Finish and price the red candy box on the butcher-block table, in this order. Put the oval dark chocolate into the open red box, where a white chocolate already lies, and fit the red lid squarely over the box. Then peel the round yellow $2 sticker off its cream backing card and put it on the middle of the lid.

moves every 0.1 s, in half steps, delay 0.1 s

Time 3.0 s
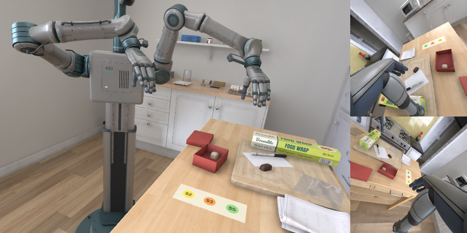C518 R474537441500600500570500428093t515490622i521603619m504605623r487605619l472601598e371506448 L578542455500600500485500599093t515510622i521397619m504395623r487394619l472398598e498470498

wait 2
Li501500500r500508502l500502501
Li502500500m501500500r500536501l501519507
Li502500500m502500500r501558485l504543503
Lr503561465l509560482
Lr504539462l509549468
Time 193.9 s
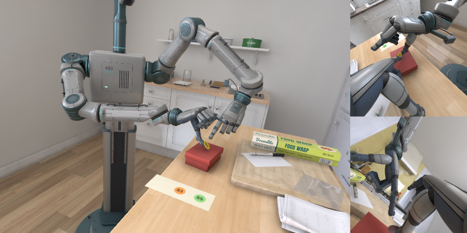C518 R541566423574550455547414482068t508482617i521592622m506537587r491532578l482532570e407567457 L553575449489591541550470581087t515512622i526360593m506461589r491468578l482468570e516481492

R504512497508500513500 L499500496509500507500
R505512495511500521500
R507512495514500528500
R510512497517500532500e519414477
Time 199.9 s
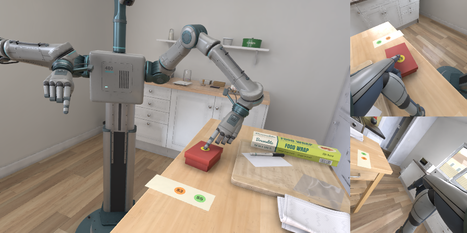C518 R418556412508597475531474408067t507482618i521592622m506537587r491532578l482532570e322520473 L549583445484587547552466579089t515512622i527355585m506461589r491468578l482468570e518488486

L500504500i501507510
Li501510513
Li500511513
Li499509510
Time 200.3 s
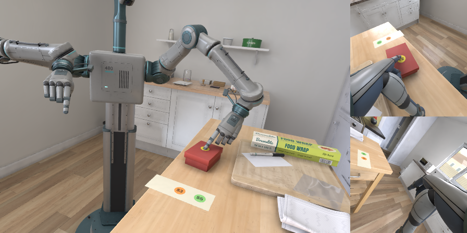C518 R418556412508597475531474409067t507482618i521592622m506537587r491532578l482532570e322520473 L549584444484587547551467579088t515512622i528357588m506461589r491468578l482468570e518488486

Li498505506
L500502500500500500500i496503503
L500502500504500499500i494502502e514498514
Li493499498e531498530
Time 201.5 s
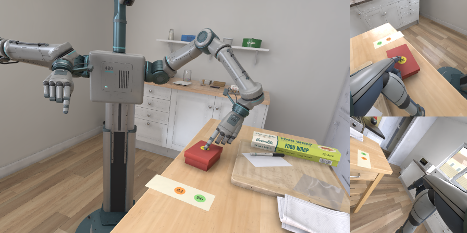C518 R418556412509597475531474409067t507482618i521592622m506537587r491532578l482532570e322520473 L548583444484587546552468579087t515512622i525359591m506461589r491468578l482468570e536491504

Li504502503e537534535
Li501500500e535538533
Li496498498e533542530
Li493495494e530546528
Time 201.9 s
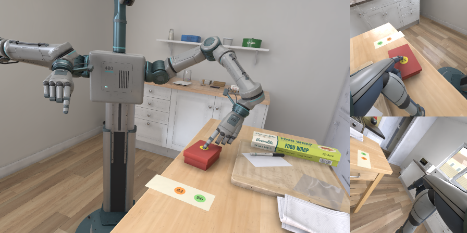C518 R418556412509597475531474409067t507482618i521592622m506537587r491532578l482532570e322520473 L549583444483587546551468580086t515512622i531361594m506461589r491468578l482468570e544498512

L498504500i489496494e528548526
Li489496493e526550523
Li492497494e521548519
L502502500i498501501e516546516
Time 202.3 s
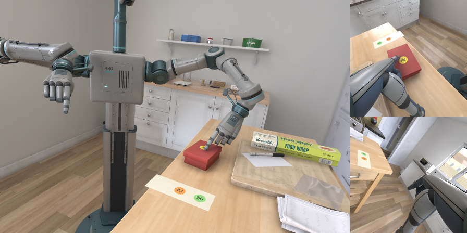C518 R418556412508597475531474409067t507482618i521592622m506537587r491532578l482532570e322520473 L548583444484587546551467579088t515512622i524356588m506461589r491468578l482468570e550509518

Li505507510e514546512
Li511510513e512542510
R500500500 Li511510512e509538507
L500496502i510510511
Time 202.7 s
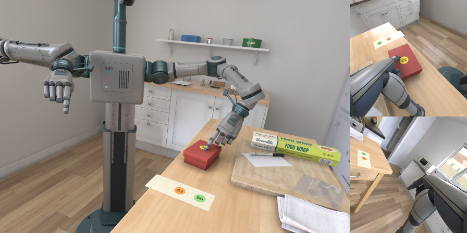C518 R418556412508597475531474408067t507482618i521592622m506537587r491532578l482532570e322520473 L548583444483587546551467579088t515512622i526358590m506461589r491468578l482468570e554519522

L499484504i505508508e503512504
L490466499501498496500i498504505
L476452489499488494500i493496497
L464448475497478494500i493493493
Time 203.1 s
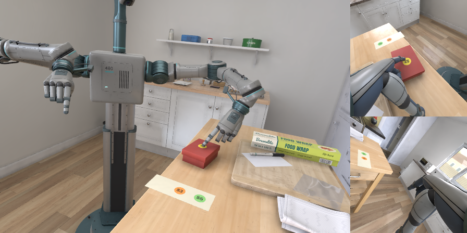C518 R418556412508597476531474408067t507482618i521592622m506537587r491532578l482532570e322520473 L548581444484587547551467579083t515512622i535367600m506461589r491468578l482468570e554522524

L453458469497470494500i496494493
L448468465497466492500
L446472463497466492500i499498498
L444476464497466490500e497488494
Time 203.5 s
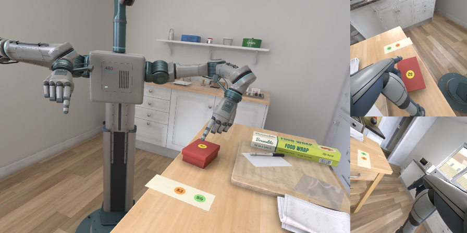C518 R418556412508597475531474408067t507482618i521592622m506537587r491532578l482532570e322520473 L538570438479589541531466589086t515512622i527360593m506461589r491468578l482468570e554520525

L444482464497466490500
L444490462497464492500
L444498462497464492500
L444506462497466490500
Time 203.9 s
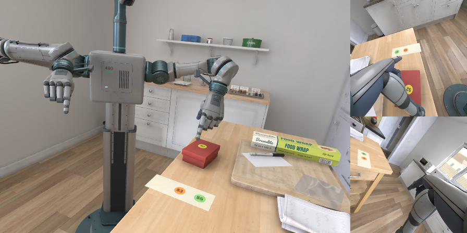C518 R418556412508597475531474408067t507482618i521592622m506537587r491532578l482532570e322520473 L526566429476591533504467594087t515512622i527360592m506461589r491468578l482468570e553515522

L442508460499466490500
L442508460501464490500
L442508462501464490500
L442510462501464492500
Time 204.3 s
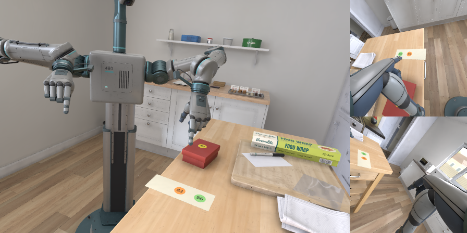C518 R418556412508597475531474408067t507482618i521592622m506537587r491532578l482532570e322520473 L515567421475593527481468593087t515512622i527360592m506461589r491468578l482468570e547504513

L442510462501466492500
L442508460501464492500
L441508458503464492500
L441508458505464491500
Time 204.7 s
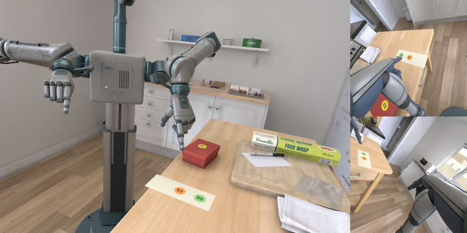C518 R418556412508597475531474408067t507482618i521592622m506537587r491532578l482532570e322520473 L500570412475595521452469582087t515512622i527360592m506461589r491468578l482468570e534492500

L444508460505466491500e418480435
L446518461503468492500e422494439
L448540465503470493500e424508436
L462558473503476495500e439520444
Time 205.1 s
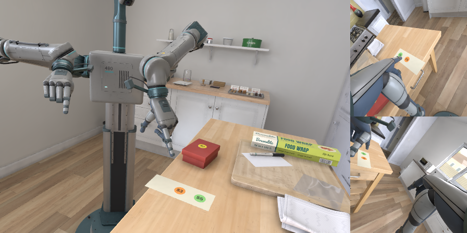C518 R418556412508597475531474408067t507482618i521592622m506537587r491532578l482532570e322520473 L489572404476595519432470567087t515512622i527360592m506461589r491468578l482468570e516487485

L480570487502488498500e466526461
L495566497e488524475
L502554500e495522482
L502534500e498514488
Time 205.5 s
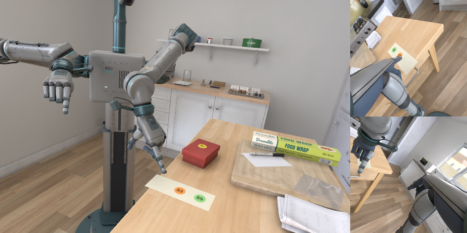C518 R418556412508597476531474408067t507482618i521592622m506537587r491532578l482532570e322520473 L482587399477596518423471557087t515512622i527360592m506461589r491468578l482468570e507492476

L500518502
L500504500
hold
hold
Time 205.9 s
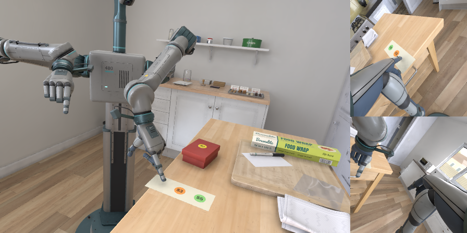C518 R418556412508597475531474408067t507482618i521592622m506537587r491532578l482532570e322520473 L482591399477596517423471557087t515512622i527360592m506461589r491468578l482468570e507494474

L500502500
L500506500
L500510500
L500512500
L500512500
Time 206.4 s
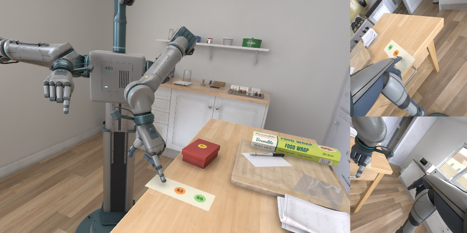C518 R418556412508597475531474408067t507482618i521592622m506537587r491532578l482532570e322520473 L482592399477596517423471557087t515512622i527360592m506461589r491468578l482468570e507494474

L500512500
L500510500
L500510500i500499498
L500514500i501497495
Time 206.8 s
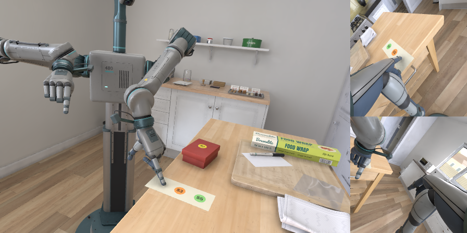C518 R418556412508597475531474408067t507482618i521592622m506537587r491532578l482532570e322520473 L482595399477596517423471557087t515512622i526359592m506461589r491468578l482468570e506495473

L500498500i502496494
Li503496494
Li501499498
Li499503504
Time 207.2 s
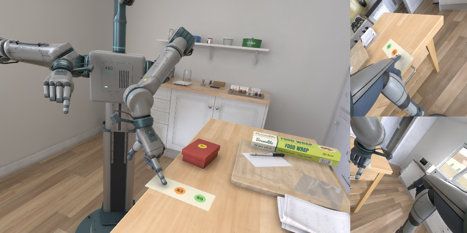C518 R418556412508597475531474408067t507482618i521592622m506537587r491532578l482532570e322520473 L482595399477596517423472557089t515512622i528355585m506461589r491468578l482468570e506495473

Li498505508
L500500500
L502502500
L506502499i500502502
